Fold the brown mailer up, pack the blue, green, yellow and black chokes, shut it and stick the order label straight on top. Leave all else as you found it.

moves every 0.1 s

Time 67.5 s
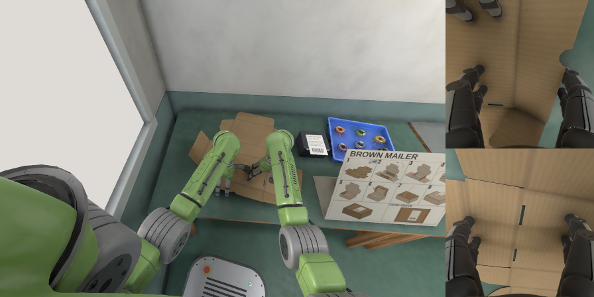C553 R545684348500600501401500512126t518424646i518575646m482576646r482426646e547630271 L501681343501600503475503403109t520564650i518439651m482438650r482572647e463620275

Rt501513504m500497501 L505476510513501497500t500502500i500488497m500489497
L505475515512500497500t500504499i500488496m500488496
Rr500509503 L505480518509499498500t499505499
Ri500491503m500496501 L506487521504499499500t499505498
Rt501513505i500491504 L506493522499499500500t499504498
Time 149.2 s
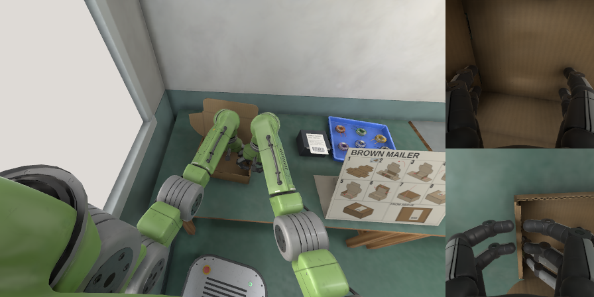C553 R526666350493600502403493523011t518487629i518514628m482514628r482486629e542617275 L510679371514599505403513519126t519573647i518429648m482428648r482574647e470618298

R479492495500500502500t500504503 Lm500494497
R485499497r500504501 Lm500493497
Rt500502499i500496499m500496499r500504499 Li500489495
Rt500499500i500500501m500500501r500501500 Lt498500499i500489495m500493497
Rt500501500i500496500m500496500r500501500 Lt499499500i500489495
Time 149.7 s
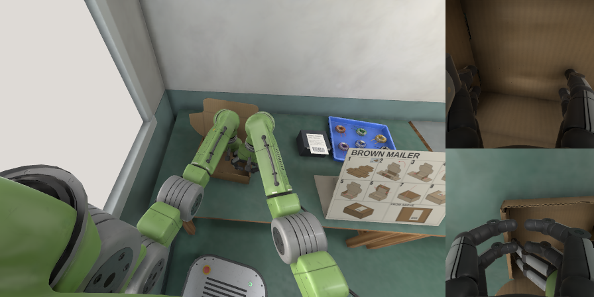C553 R521665349492600502403492523009t518489630i518514630m482514630r482489630e540616273 L510680371515599505403513520126t516576646i518428647m482427647r482574647e470618297

R500501501t500499500 Li500489495
Rt500499500i500500501m500499500r500500501 Lt500498501m500493497
R500503501t500500499i500499500m500499500r500501500 Li500488495
R500507501t500506497i500491495m500491495r500510495 L499514497t500498500m500493496
R500510501t500501501i500497500m500498501r500501500 Lt500498500i500488494
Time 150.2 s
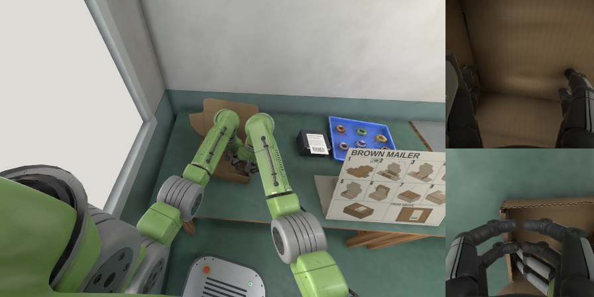C553 R521667349492600502403492522000t518492628i518508628m482509628r482493629e540617273 L510680371514599505403513521126t517575646i518427647m482426646r482574647e470618297

R500512501t500503499i500494497m500494497r500506497
R500513500t500498502i500502502m500502502r500496502 Lt501497501
R500518499t500497503i500502502r500495503 Lt501497502
R500518500499500501500t500496504m500502502r500494504 Lm500494498
R500517499t500495505r500493505 Li500488495
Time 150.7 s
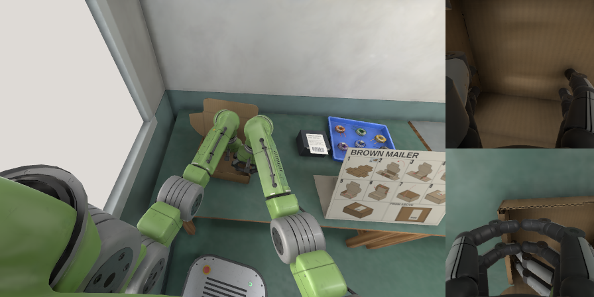C553 R521669350493600503403492523000t518493627i518509631m482510630r482494627e540618275 L510680371514599506403513521126t517575646i518426646m482426646r482574647e470618298

Rt500494506r500492506 Lt502496502
Rt500494507r500491507
R501516499t500493507r500491507
Rt500493507r500490507
Rt500493507r500490507 Lt502497502m500495498
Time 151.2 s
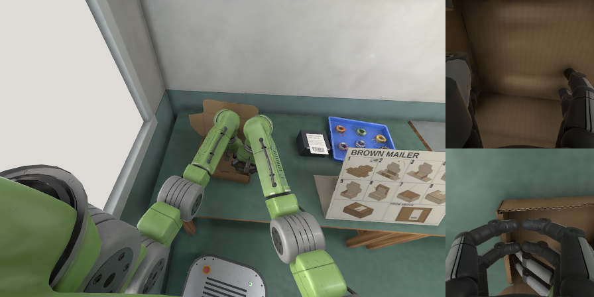C553 R521669350493600503403493523002t519492629i518510631m482510631r482493629e540618275 L510680371514599506403512522126t518574646i518426647m482425646r482574647e471618298

Rt500493507r500489507
Rt500493507 Lt503497502
Rt500493507r500489507 Li500489494
Rr500488507
Rt500493507 Lm500495498
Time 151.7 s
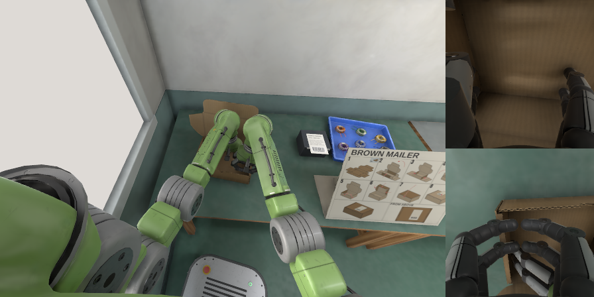C553 R521669350493600503403493523003t519491630i518510631m482510631r482492630e540618275 L510680371514599506403512522126t518574647i518426646m482426647r482574647e471618298

Rt499493507
Rr500488506
Lt502497501
Rt500492506r500488506 Lt502497500
Rr500488506
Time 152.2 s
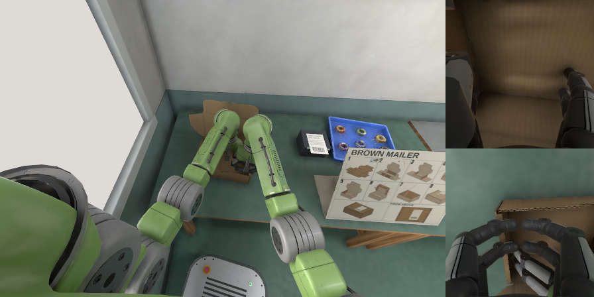C553 R521669350493600503403493523003t518490631i518510631m482510631r482491631e540618275 L510680371514599506403512522126t518574647i518425646m482425647r482574647e471618298

Rr500487505 Li500490496m500496498
L501514497
R511518498499499502500 L507514496498498494500
R519518498499498502500 L514514495498497494500
R528518497499497502500 L522514495498496494500
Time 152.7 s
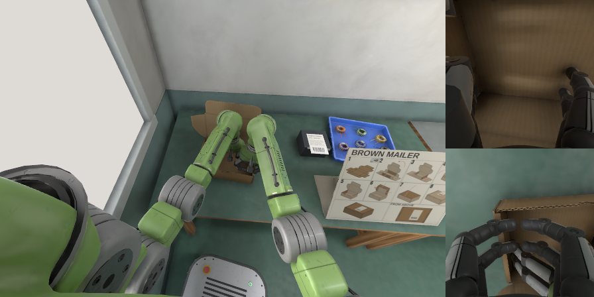C553 R525669350493600503402493521004t518490631i518510631m482510631r482489631e542618275 L514680371515599506403513520126t520576645i518425646m482425646r482574647e472618298

R534518496498496502500 L528514495498495494500t501495503i500491496
R537518495498495502500r500490505 L531514494498495494500m500497499
R538517495499495502500t500493505r500491506 L532514494499495494500t500494503i500491496
R538517495499495502500 L531514494499495494500t500493503
R537517496499496502500 L531514494499495494500
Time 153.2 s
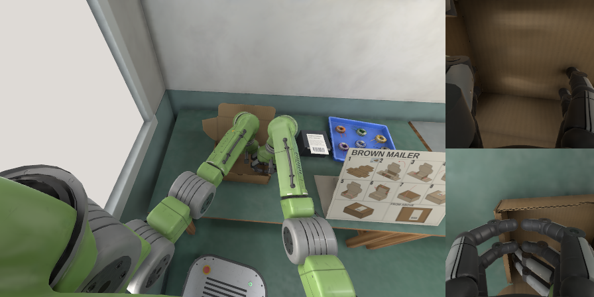C553 R540669350493600502401493513003t518490631i518510631m482510631r482490630e548619273 L527680369514599507402513513126t520576646i518426647m482426647r482574647e479616299

R537517496498496502500 L531514494499495494500t499492503i500490495
R535517496498495502500 L529514495499496494500
R523517497 L518514496t499491503
R509516497 L505513498499499494500i500497497m500500499r500497500
R502505497e501505499 L494503502t500492501i500504499m500505500r500495500e489510496
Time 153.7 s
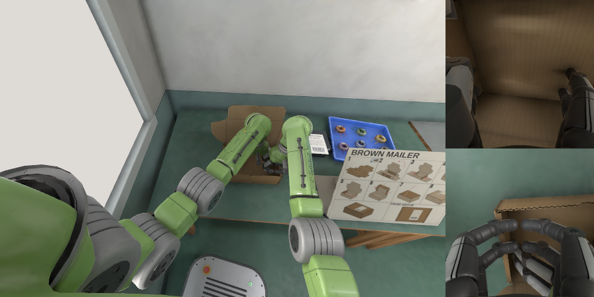C553 R551668349493600502401493508003t518490631i518510631m482510631r482489631e551619273 L537679367514599507401514506126t518575646i518424646m482426646r482572647e484613301

R503491498t500490505i500502500m500502500r500489506e502498500 L487491506499501495500t500493501i500506500r500495500e487505497
R512477499500500501500t500485503i500508500m500507500r500484504e504492500 L483473505499501497500t500495500i500507501m500506500r500496500e487499498
R520465500503500499500t500487499i500513500m500513500r500485499e504493501 L482456500499501499500t500501500i500503502m500501501r500500501e490488498
R529463498505500497500t500490496i500517500m500517500r500490495 L478452494499501501500t500502500i500500501m500499500r500502500
R536464499507500496500t500490498i500518503m500518503r500490498 L473455493499501503500t500504500i500497501m500496500r500504500
